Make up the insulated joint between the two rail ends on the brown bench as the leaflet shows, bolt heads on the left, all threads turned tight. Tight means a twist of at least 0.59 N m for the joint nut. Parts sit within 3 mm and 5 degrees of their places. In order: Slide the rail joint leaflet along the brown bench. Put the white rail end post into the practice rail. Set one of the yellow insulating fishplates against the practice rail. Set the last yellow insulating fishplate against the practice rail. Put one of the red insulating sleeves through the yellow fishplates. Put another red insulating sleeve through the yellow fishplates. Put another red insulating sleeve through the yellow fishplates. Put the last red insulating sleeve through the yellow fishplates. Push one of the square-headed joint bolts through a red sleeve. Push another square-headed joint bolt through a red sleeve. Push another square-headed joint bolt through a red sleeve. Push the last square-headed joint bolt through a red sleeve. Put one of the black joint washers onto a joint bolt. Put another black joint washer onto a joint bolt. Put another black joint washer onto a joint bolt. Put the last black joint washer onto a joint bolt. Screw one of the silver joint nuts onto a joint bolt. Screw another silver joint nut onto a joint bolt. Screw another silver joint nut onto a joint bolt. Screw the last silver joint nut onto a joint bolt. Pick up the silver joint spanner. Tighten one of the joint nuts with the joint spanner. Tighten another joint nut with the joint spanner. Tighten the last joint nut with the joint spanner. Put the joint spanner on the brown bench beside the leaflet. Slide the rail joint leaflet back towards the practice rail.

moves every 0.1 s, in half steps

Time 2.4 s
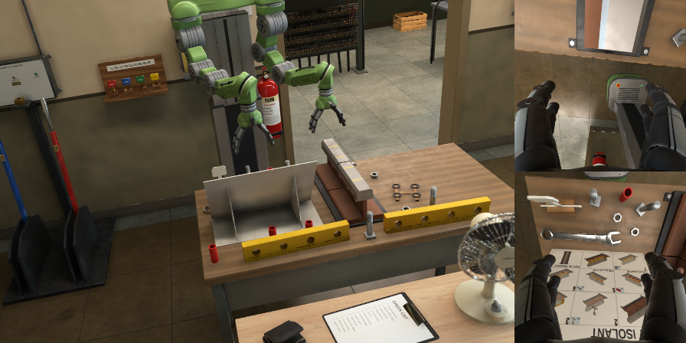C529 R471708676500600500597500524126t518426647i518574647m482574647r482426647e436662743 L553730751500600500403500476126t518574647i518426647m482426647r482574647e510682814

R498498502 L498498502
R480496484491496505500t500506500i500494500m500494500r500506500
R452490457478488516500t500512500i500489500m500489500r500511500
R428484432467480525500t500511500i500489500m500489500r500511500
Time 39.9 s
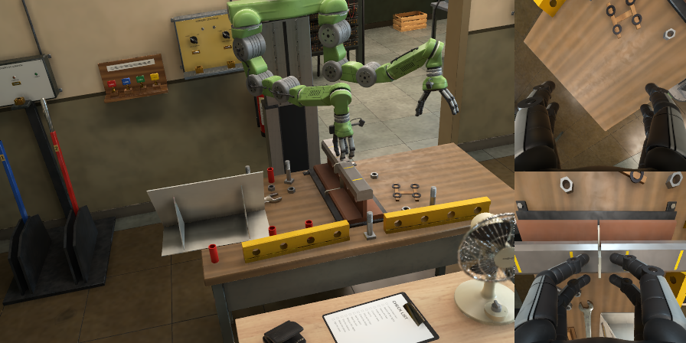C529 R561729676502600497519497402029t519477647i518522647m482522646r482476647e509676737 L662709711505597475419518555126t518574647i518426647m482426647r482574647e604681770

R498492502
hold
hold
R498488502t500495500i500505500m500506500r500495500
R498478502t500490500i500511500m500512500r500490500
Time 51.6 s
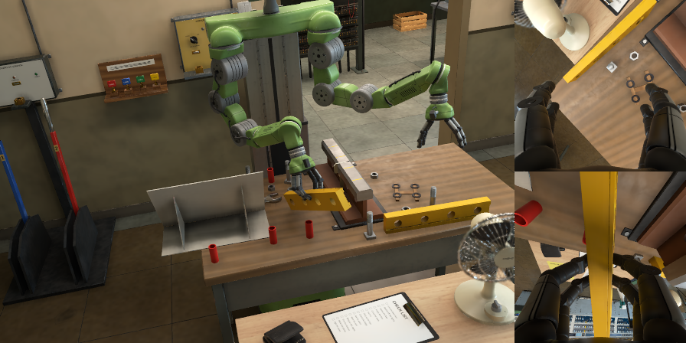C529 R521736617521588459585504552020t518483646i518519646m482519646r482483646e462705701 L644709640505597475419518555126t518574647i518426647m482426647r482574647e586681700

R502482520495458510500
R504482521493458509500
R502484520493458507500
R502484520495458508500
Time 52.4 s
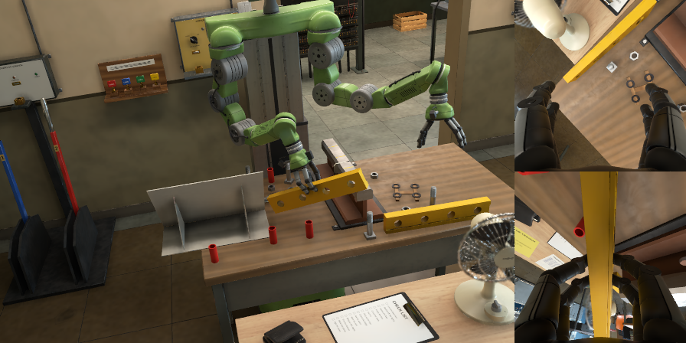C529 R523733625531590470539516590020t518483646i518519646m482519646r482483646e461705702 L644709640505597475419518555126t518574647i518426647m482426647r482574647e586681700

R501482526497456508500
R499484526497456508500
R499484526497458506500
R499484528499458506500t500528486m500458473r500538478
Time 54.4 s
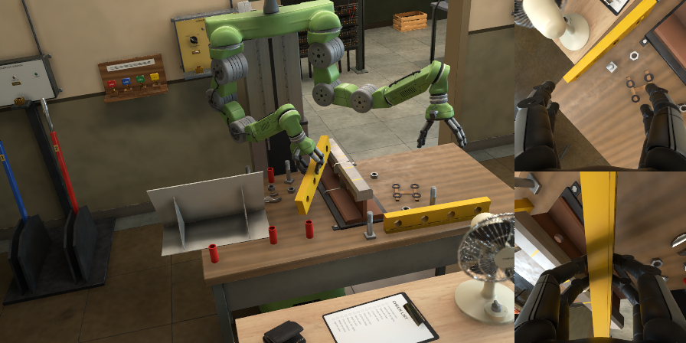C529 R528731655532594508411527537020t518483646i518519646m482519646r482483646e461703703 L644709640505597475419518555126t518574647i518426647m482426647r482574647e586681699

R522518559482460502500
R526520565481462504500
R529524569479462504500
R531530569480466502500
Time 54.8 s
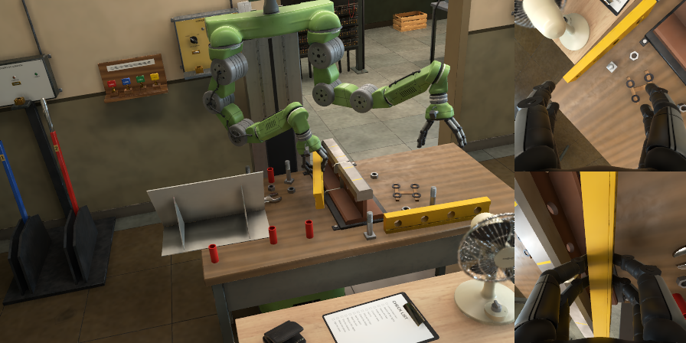C529 R534737667528596503404527507020t518483646i518519647m482519646r482483646e459708707 L644709640505597475419518555126t518574647i518426647m482426647r482574647e586681699

R528544559488478503500
R524556543496490502500
R514550523
R505532509
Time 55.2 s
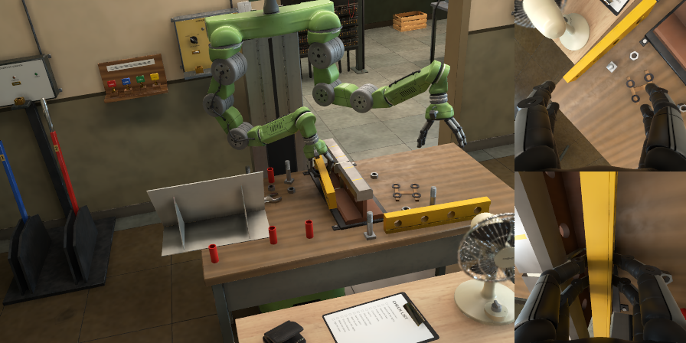C529 R539749676526597500403526495020t518483646i518519646m482519646r482483646e457712708 L644709640505597475419518555126t518574647i518426647m482426647r482574647e586681699

R500510502t500530484i500460476m500460476r500539476
hold
Re504518498
R496490502
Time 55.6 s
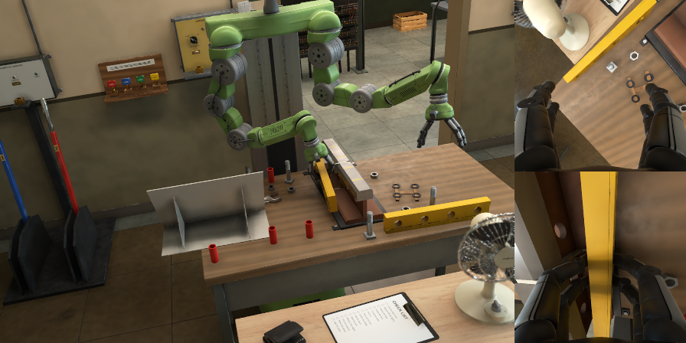C529 R540751677526597501404526495020t518483646i518519647m482519646r482483646e457713709 L644709640505597475419518555126t518574647i518426647m482426647r482574647e586681699

Re504514498
hold
hold
hold
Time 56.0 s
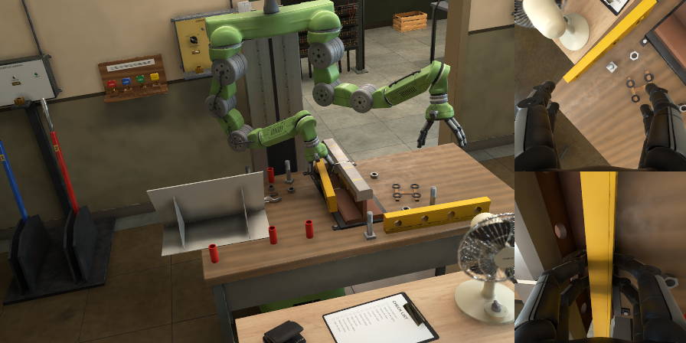C529 R540751676526596501404526495020t518483646i518519647m482519646r482483646e457715708 L644709640505597475419518555126t518574647i518426647m482426647r482574647e586681699

R498498502500500504500
R500502502499502508500
R500506500499502510500
R500504500499502508500
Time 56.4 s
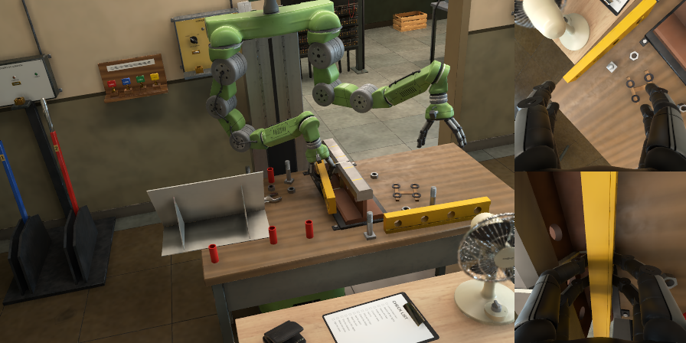C529 R540753676521598500402521496020t518483646i518519647m482519646r482483646e459714708 L644709640505597475419518555126t518574647i518426647m482426647r482574647e586681699

R498500500499506506500
R498494502500510502500
R498490502498512500500
R496490504498512500500
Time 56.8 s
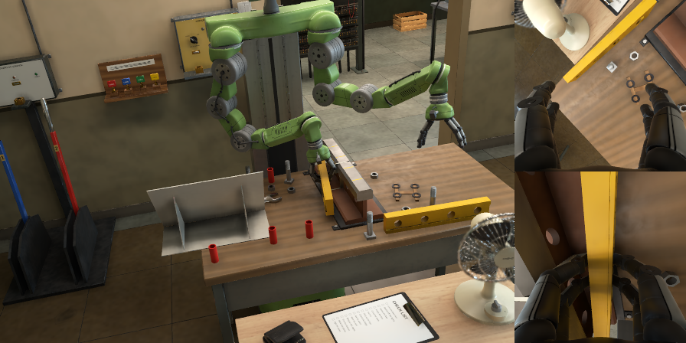C529 R540754676519598498402519503020t518483646i518519647m482519646r482483646e460714707 L644709640505597475419518555126t518574647i518426647m482426647r482574647e586681699

R496492504500512500500
R496492502500512500500
R498492502500512500500
R498492502498512500500
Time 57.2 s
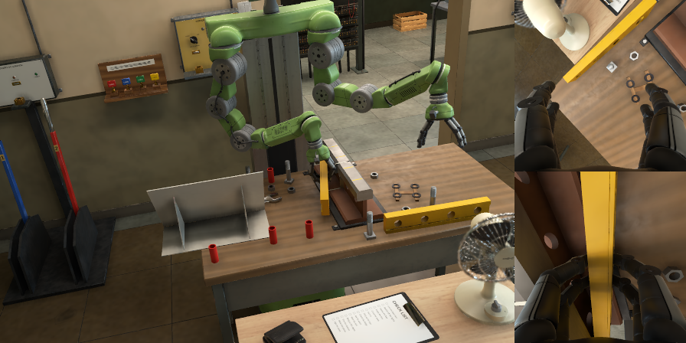C529 R540754676519598497402519511020t518483646i518519647m482519646r482483646e460714707 L644709640505597475419518555126t518574647i518426647m482426647r482574647e586681699

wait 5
R498492502
hold
hold
R498500500t500515494i500477491m500478491r500521491
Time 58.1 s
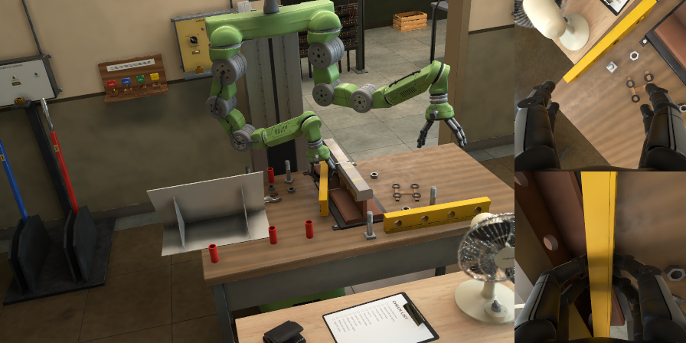C529 R540754676519598496403519513020t518483646i518519647m482519646r482483646e460714707 L644709640505597475419518555126t518574647i518426647m482426647r482574647e586681699

Rt500501500i500499500m500499500r500501500
Rt500499500i500501500m500501500r500499500
Rt500498500i500501500m500501500r500499500
Rt500498499i500500499m500501499r500498499
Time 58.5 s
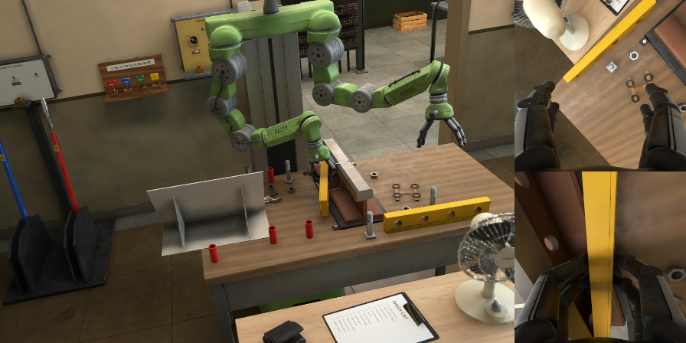C529 R540754676519598496403519513025t518481647i518522648m482522647r482481646e460714707 L644709640505597475419518555126t518574647i518426647m482426647r482574647e586681699

Rt500498500i500501499r500498500
Rt500492500i500507499m500507499r500491500
Rt500487500i500514499m500514500r500483500
Rt500487500i500516499m500517500r500480500
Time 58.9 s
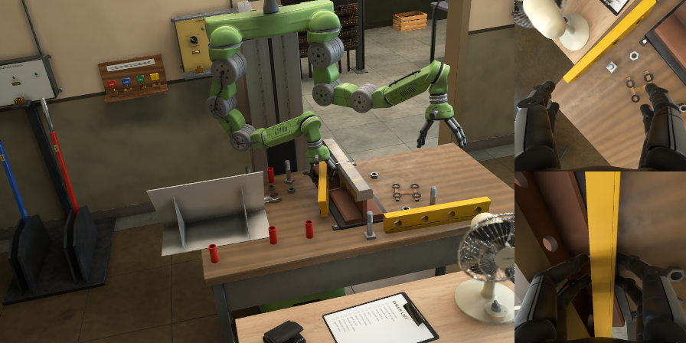C529 R539755676519598496403519513040t518473647i518529647m482529646r482476646e459714708 L644709640505597475419518555126t518574647i518426647m482426647r482574647e586681699

Ri500508500m500508500r500480500
Ri500501500m500501500r500482499
Rr500484499
Ri500498500m500498500
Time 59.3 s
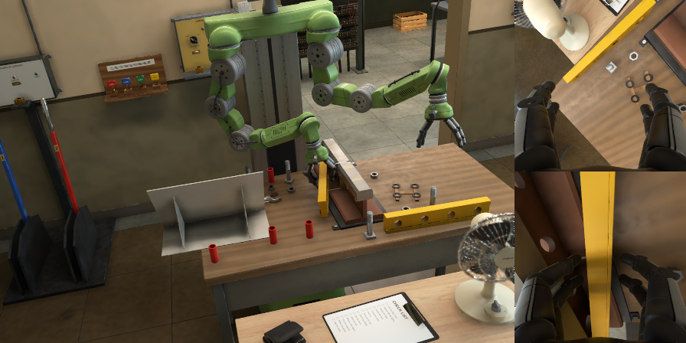C529 R538755676519598496403520512055t518465647i518537647m482536647r482465647e459714708 L643709640505597475419518555126t518574647i518426647m482426647r482574647e586681699

hold
Ri500499500
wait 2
R502466504
R491440507502506500500
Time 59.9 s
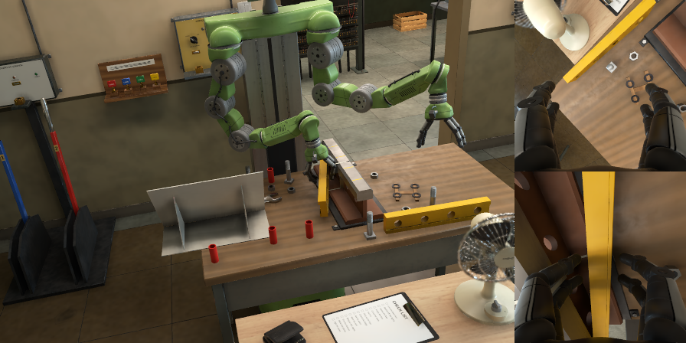C529 R538751676520598496403520513054t518465647i518535647m482535646r482463646e459714708 L643709640505597475419518555126t518574647i518426647m482426647r482574647e586681699

R476440518505526494500r500490499
R465458529511548487500
R461480532516564483500r500501500
R463496530518572482500r500508501
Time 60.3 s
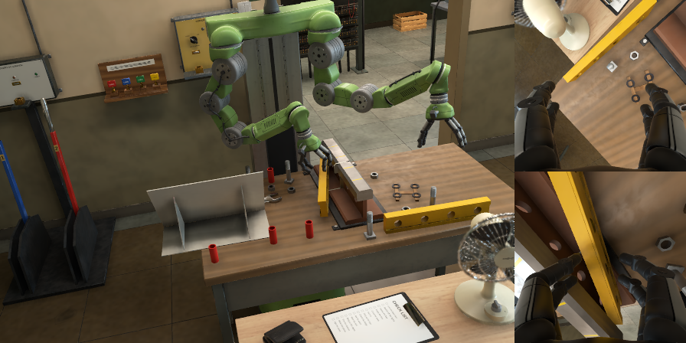C529 R532744681527596495416526547054t518465647i518535647m482535646r482456646e451712711 L644709640504597475418518555126t518574647i518426647m482426647r482574647e586681699

R467508531522574480500r500509501
R473510529524572478500r500507501
R475512528524570478500
R475514526526570479500r500502500
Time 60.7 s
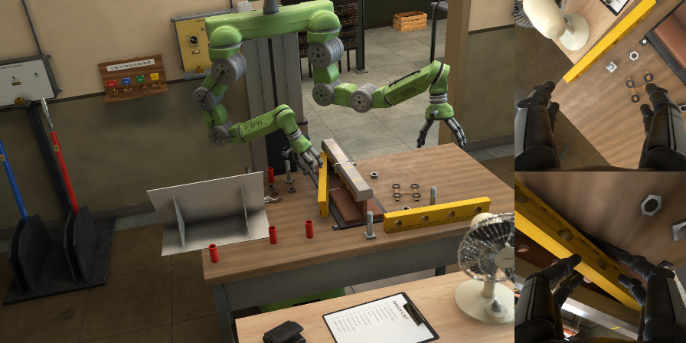C529 R527746686539592494455525586054t518465647i518535647m482535646r482464647e436710717 L644709640504597475419518555126t518574647i518426647m482426647r482574647e586681699

R477520524528568477500
R480526522531568475500
R484538518533566475500
R490550515532560479500
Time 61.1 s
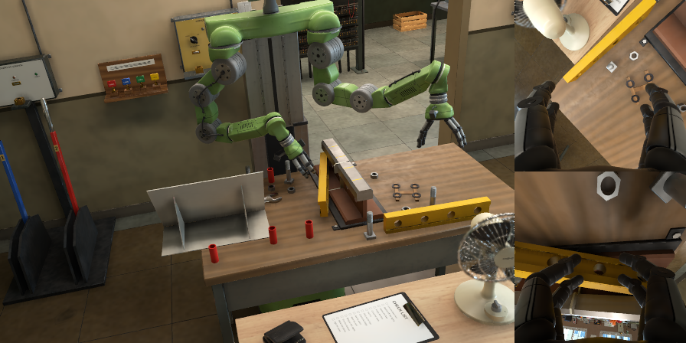C529 R524752690550586493503507600054t518465647i518535647m482535646r482465647e423707722 L644709640505597475419518555126t518574647i518426647m482426647r482574647e586681699

R499556510522538486500
R507554507
R506534503
R502514502
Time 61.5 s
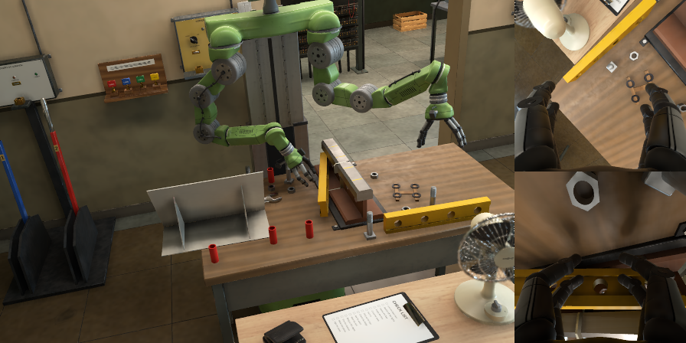C529 R525761691553585492514500599054t518465647i518535647m482535646r482465647e420707722 L644709640505597475419518555126t518574647i518426647m482426647r482574647e586681699

hold
hold
hold
R510498499
R524500496500498500500
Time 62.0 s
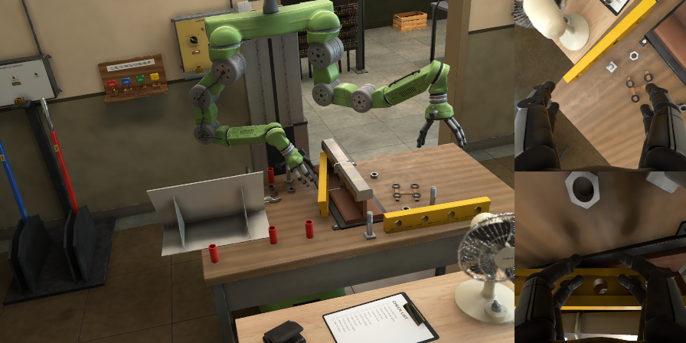C529 R526761691553585492514500599054t518465647i518535647m482535646r482465647e421708722 L644709640505597475419518555126t518574647i518426647m482426647r482574647e586681699

R531500495500496500500
R529500495500494502500
R527498495500492500500
R525498494500490500500
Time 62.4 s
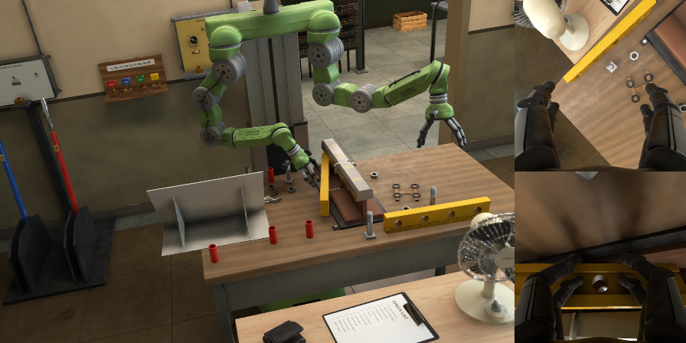C529 R533761689553585495510500600054t518465647i518535647m482535646r482465646e427710720 L644709640505597475419518555126t518574647i518426647m482426647r482574647e586681699

R525500494500486500500
R527500495500484500500
R529498495500484500500
R529496495500484500500r500500501
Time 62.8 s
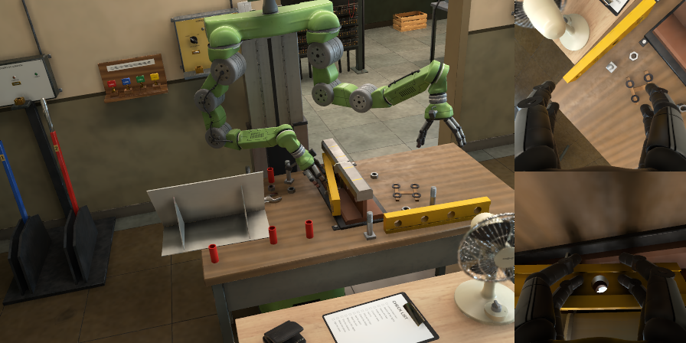C529 R537762688552585500500500600054t518465647i518535647m482535646r482465646e433712719 L643709640505597475419518555126t518574647i518426647m482426647r482574647e586681699

R527496495500484498500
R527498495500484498500
hold
hold
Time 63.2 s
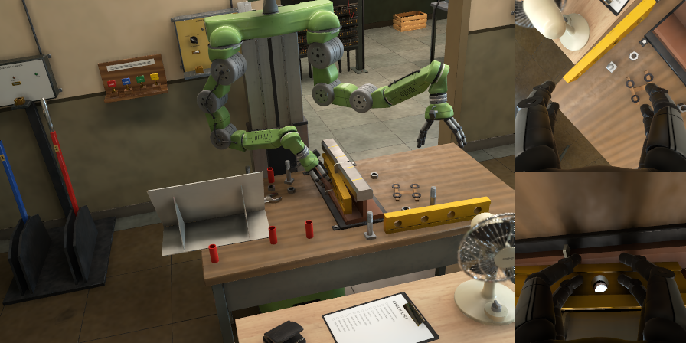C529 R541762687552585505491500600054t518465647i518535647m482535646r482465647e438714717 L644709640505597475419518555126t518574647i518426647m482426647r482574647e586681699

hold
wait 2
R510496499500494498500
R516496498500488498500m500499501
R520494498498486500500
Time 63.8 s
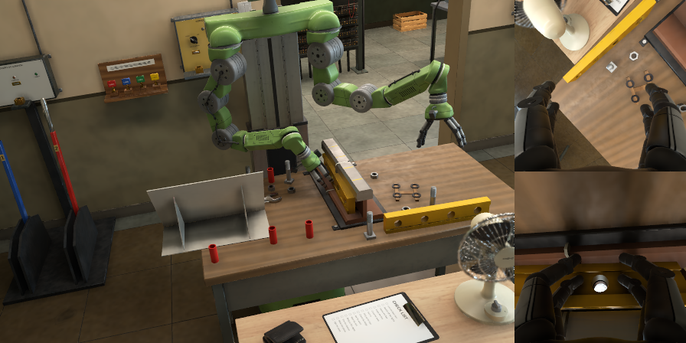C529 R542761687552585507487500599054t518465647i518535647m482535647r482465647e440714717 L643709640505597475419518555126t518574647i518426647m482426647r482574647e586681699

R520494500498490500500
R520496502500494498500
R518496504
hold
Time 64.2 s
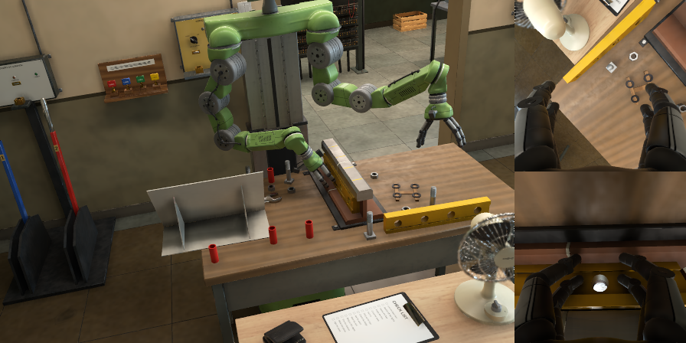C529 R543761687552585509483500599054t518465647i518535647m482535647r482465647e443715716 L643709640505597475419518555126t518574647i518426647m482426647r482574647e586681699

hold
hold
hold
hold
hold
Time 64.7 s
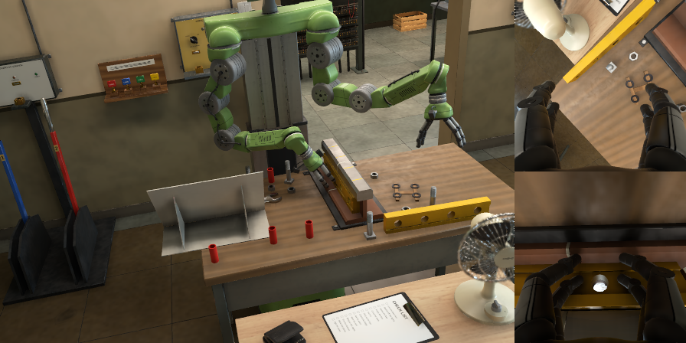C529 R543761687552585509483500599054t518465647i518535647m482535647r482465646e443715716 L643709640505597475419518555126t518574647i518426647m482426647r482574647e586681699

R492480499
R469458491
R460430482500506502500
R469404473502514502500m500501500e505492507 L498498502e500498500
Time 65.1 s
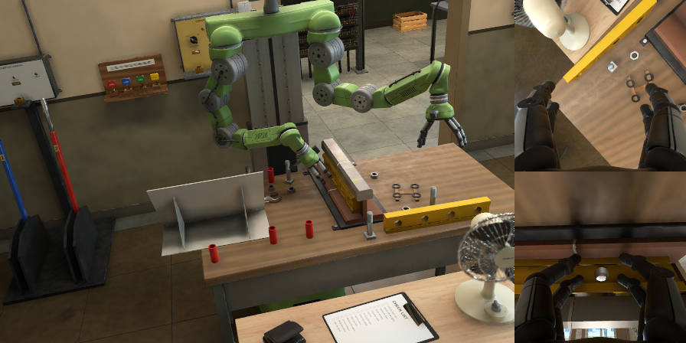C529 R539754685553585508484500599054t518465647i518535647m482534647r482465647e440713718 L644709640504597475418518555126t518574647i518426647m482426647r482574647e586681699

R479386468504520500500e523490494 Le500500498
R485382464506524501500e534490485
R490382463508526501500
R492384463508528501500
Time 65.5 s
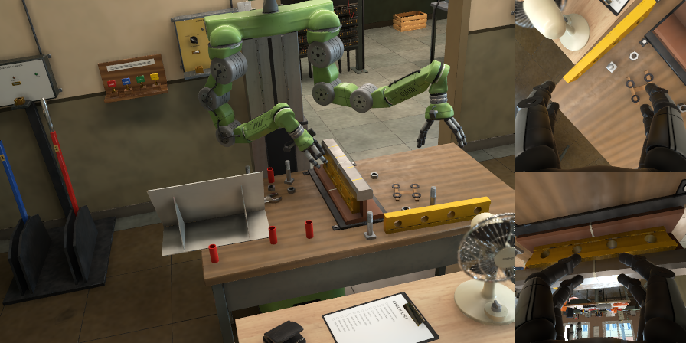C529 R536730677554584503500496600054t518465647i518535647m482535647r482465647e446710716 L644709640505597475419518555126t518574647i518426647m482426647r482574647e586681699

R488386461508530501500
R480388456508532503500
R468404438508534503500
R456426421508534503500
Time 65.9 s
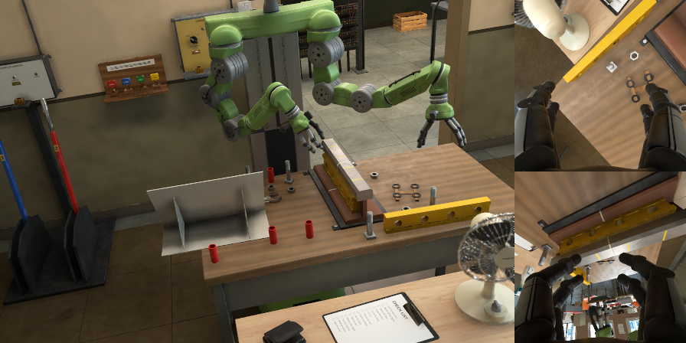C529 R533709667553585496522491597054t518465647i518535647m482535647r482465647e454702710 L644709640505597475419518555126t518574647i518426647m482426647r482574647e586681699

R445454406508536503500
R440476399508536505500
R436492397508538505500
R436498397508538505500
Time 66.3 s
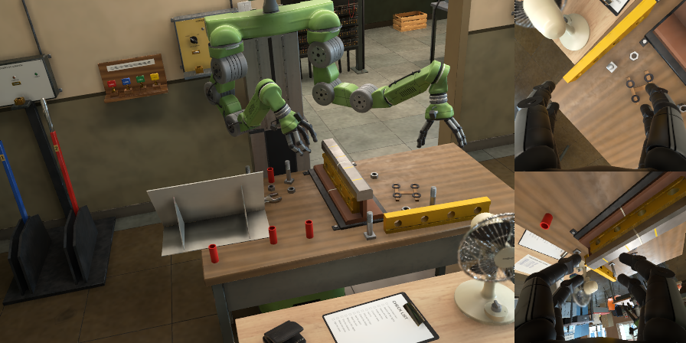C529 R521702647548587489546486588054t518465647i518535647m482535647r482465647e458695705 L644709640505597475419518555126t518574647i518426647m482426647r482574647e586681699

R434500399508538505500
R432500399506540505500
R430500400504540504500
R430500400504538504500
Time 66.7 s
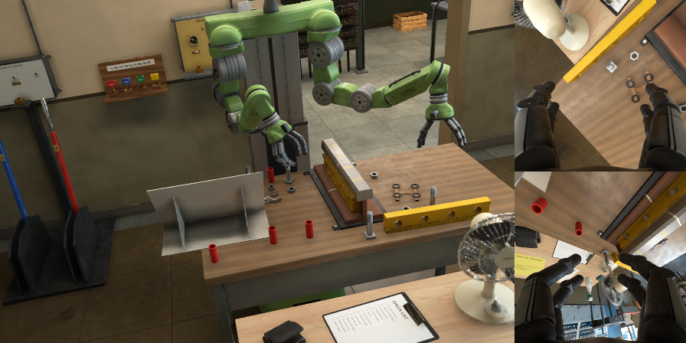C529 R508703626542589482568483572054t518465647i518535647m482535647r482465647e460692696 L644709640505597475419518555126t518574647i518426647m482426647r482574647e586681699

R427498402504536504500
R425498404503536506500
R421500408501536508500e498490438
R421502410501534510500e496492437
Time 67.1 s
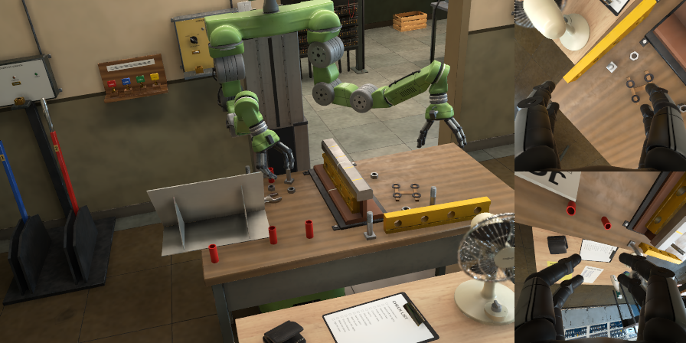C529 R493703606534591476583483553054t518465647i518535647m482535647r482465647e460688684 L644709640505597475419518555126t518574647i518426647m482426647r482574647e586681699

R420514414501534510500
R422530418499532512500
R426558432497528514500
R433580445496526516500
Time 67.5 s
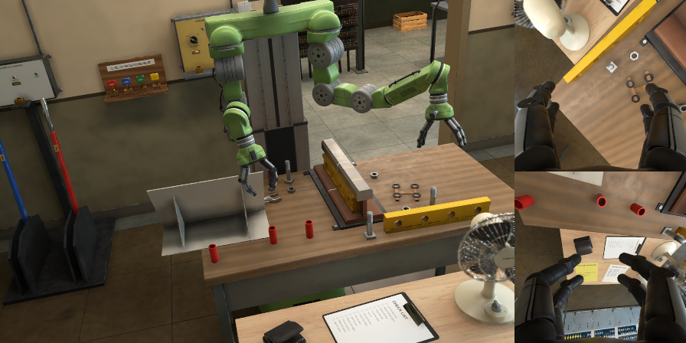C529 R479707590523593472593488535054t518465647i518535647m482535647r482465647e458689673 L644709640505597475419518555126t518574647i518426647m482426647r482574647e586681699

R444596458496524516500
R453600467495520514500
R466588475495516510500
R476568481495512506500
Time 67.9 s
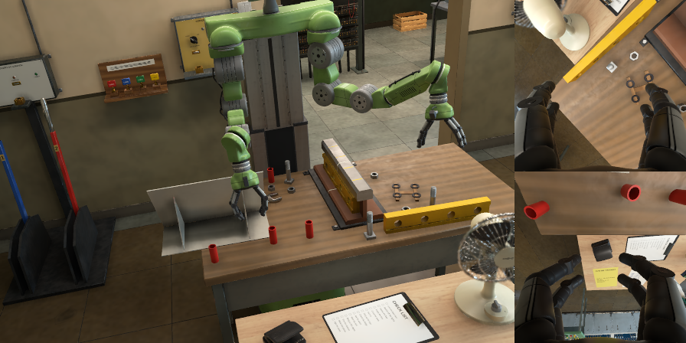C529 R468728581509594468598498520054t518465647i518535647m482535647r482465647e457697672 L644709640505597475419518555126t518574647i518426647m482426647r482574647e586681699

R487538489496506504500
hold
hold
hold
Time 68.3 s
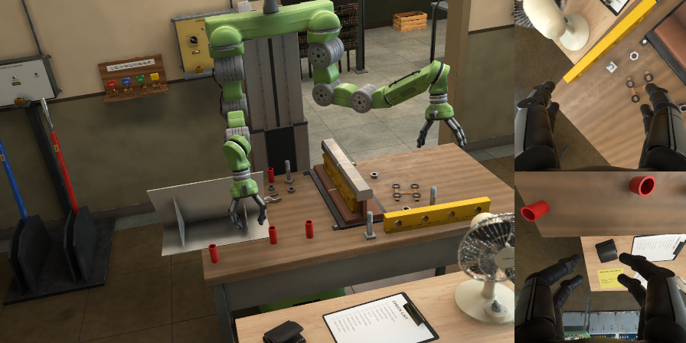C529 R466733579506594467599499517054t518465647i518535647m482535647r482465647e457699673 L644709640505597475419518555126t518574647i518426647m482426647r482574647e586681699

hold
hold
B500502500
B500508500
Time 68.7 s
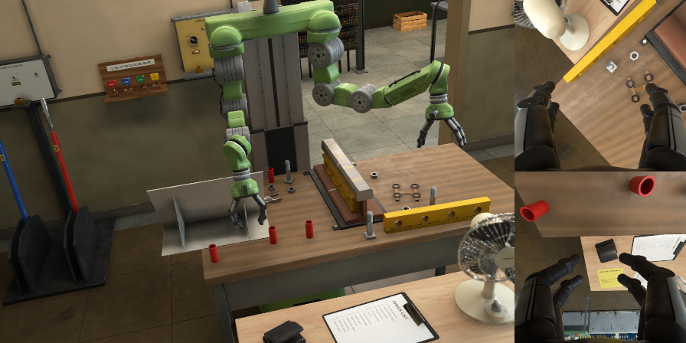C529 R466733579506594466598500517054t518465647i518535647m482535647r482465647e457699673 L644709640505597475419518555126t518574647i518426647m482426647r482574647e586681699

B500518500
B500528500
B500537500
B500544500
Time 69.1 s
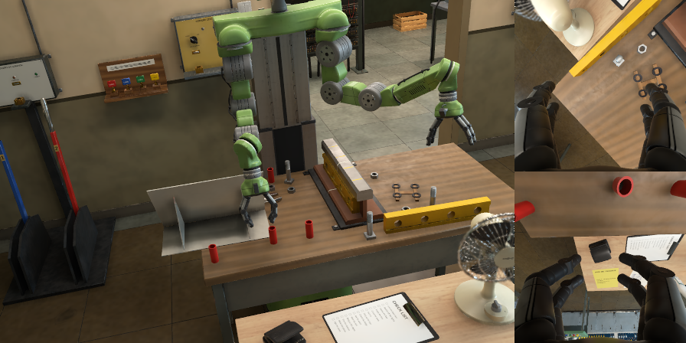C529 R478733581507594466598499517054t518465647i518535647m482535647r482465647e467699675 L655709642505597475419518555126t518574647i518426647m482426647r482574647e596681701

B500551500
B499557499
B499560499
B500562499
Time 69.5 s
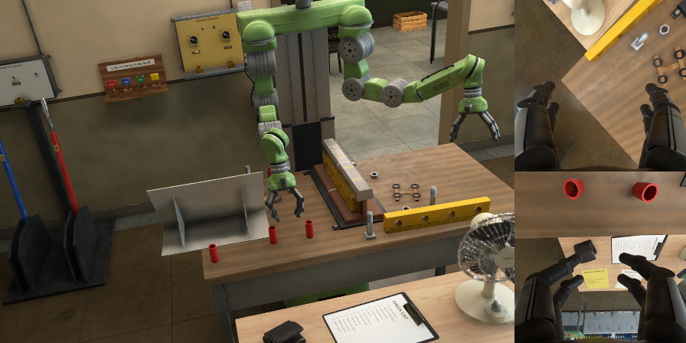C529 R501733585506594466599500517054t518465647i518535647m482535647r482465647e489699679 L678709646505597475419518555126t518574647i518426647m482426647r482574647e618681705

B500563500
B500562500
B499559500
B500555500
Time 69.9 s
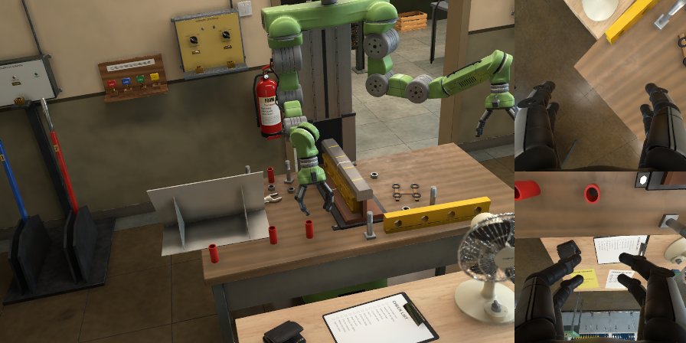C529 R526733590506594466599500517054t518465647i518535647m482535647r482465647e514699683 L704709650504597475419518555126t518574647i518426647m482426647r482574647e643681709

B500550500
B500543500
B499534500
B500525500
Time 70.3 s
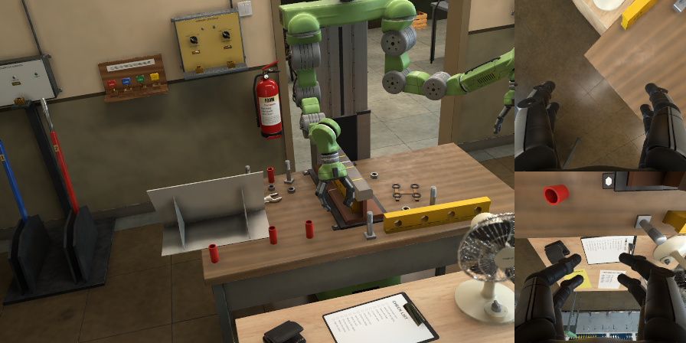C529 R542733593506594466599500517054t518465647i518535647m482535647r482465647e532699686 L720709653504597475419518555126t518574647i518426647m482426647r482574647e661681712

B500516500
hold
hold
hold
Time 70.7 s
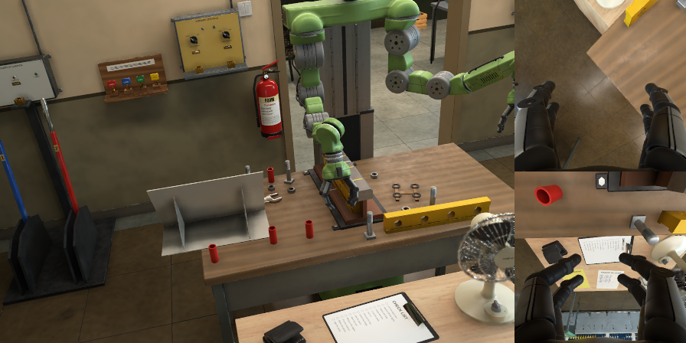C529 R544733593506594466599500517054t518465647i518535647m482535647r482465647e536699687 L722709653505597475419518555126t518574647i518426647m482426647r482574647e665681713

hold
hold
hold
hold
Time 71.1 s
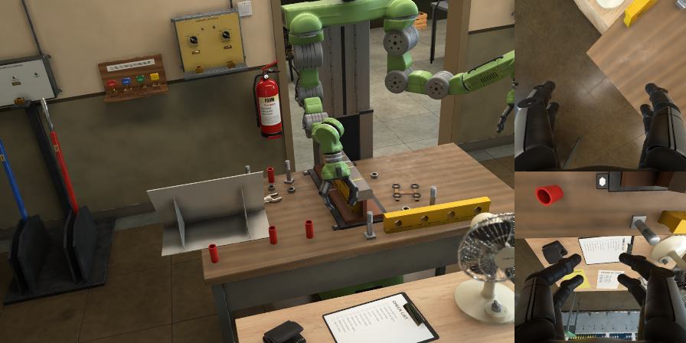C529 R544733593506594466599500517054t518465647i518535647m482535647r482465647e536699687 L722709654504597475419518555126t518574647i518426647m482426647r482574647e665681713

hold
hold
L492498499500504498500t500499500i500501500m500501500r500499500
L471508489503520494500t500494500i500506500m500506500r500494500
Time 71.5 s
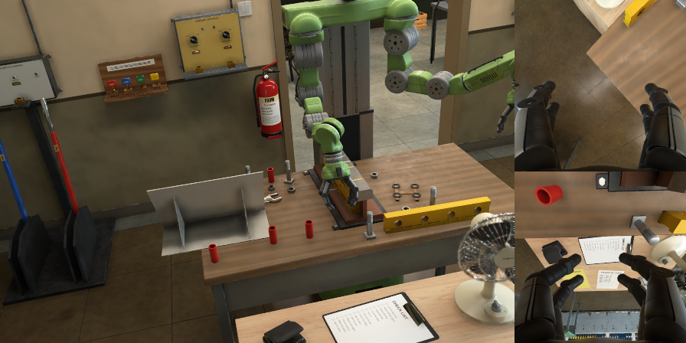C529 R544733593506594466599500517054t518465647i518535647m482535647r482465647e536699687 L722709653505597475419518556126t518574647i518426647m482426647r482574647e665681713

L446518478507540491500t500488500i500512500m500512500r500488500
L429524469511560489500t500489500i500511500m500511500r500489500
L423526464513572487500t500491500i500511500m500511500r500489500
L425526466514578485500t500494500i500511500m500511500r500489500
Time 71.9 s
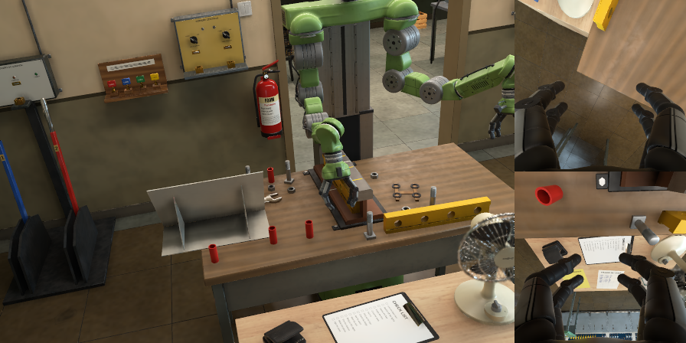C529 R544733593506594466599500517054t518465647i518535647m482535647r482465647e536699687 L707715646504598481454518587102t518559647i518441647m482441647r482558647e659685711

L429524469513580487500t500495500i500511500m500511500r500489500
L435522471513582489500t500495500i500511500m500511500r500489500e476504481
L438520474513582491500t500493500i500511500m500511500r500489500e478498482
Re500500498 L442520474511582493500t500492500i500511500m500511500r500489500e480494484
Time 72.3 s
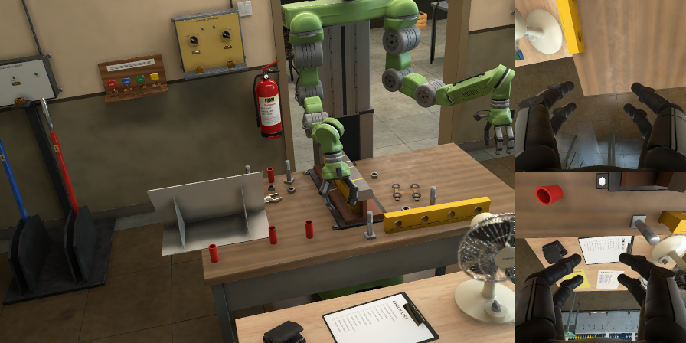C529 R544733593506594466599500517054t518465647i518535647m482535647r482465647e536699687 L694719641503599489510511599080t518552647i518455647m482455647r482545647e653687708

L444520474511582493500t500492500i500510500m500510500r500490500e482498480
Re500504496 L444518474513582495500t500491500i500505500m500505500r500495500e484494480
L446518476512582497500t500491500i500504500m500504500r500496500e484492478
Re500500498 L446518476512582499500t500492500e486490478
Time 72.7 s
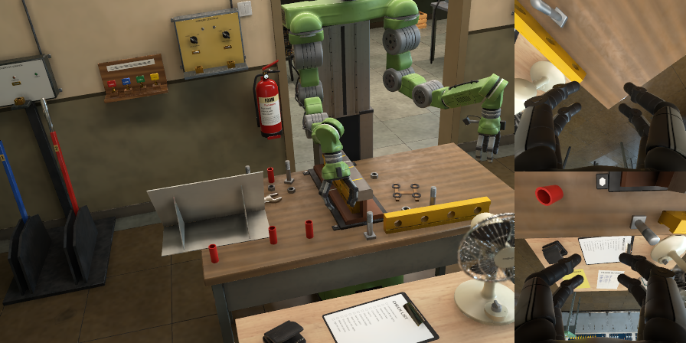C529 R544733593506594466599500517054t518465647i518535647m482535647r482465647e536699687 L683724635501600496564502577062t518540647i518463647m482463647r482537647e650685704

Re500502498 L446518476510582499500t500498500i500509499m500509499r500491499e484490476
L448518477510582501500t500489498i500521496m500521496r500479496e485496472
Re500504496 L448516477510582503500t500497499i500503499m500503499r500497499e487492473
L446518476510582505500i500492501m500492501r500508501e487496471
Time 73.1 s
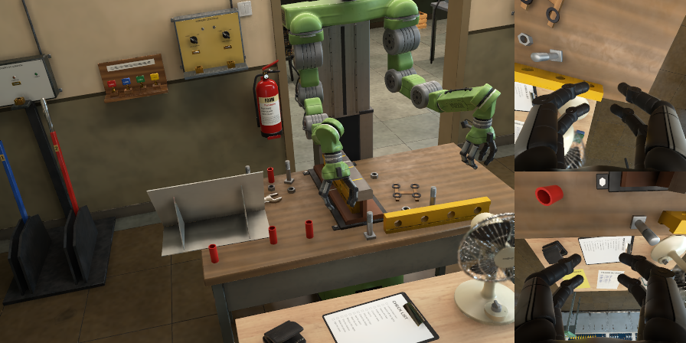C529 R544733593506594466599500517054t518465647i518535647m482535647r482465647e536700687 L673728630500600504596498529043t518533646i518474645m482474645r482526645e647684699

Re500492500 L446518476510582505500t500503501i500488502m500488502r500512502e485492470
L448520477509580507500t500502501e485496466
L446518476509580509500e486494462
L444520476509582511500e484494462
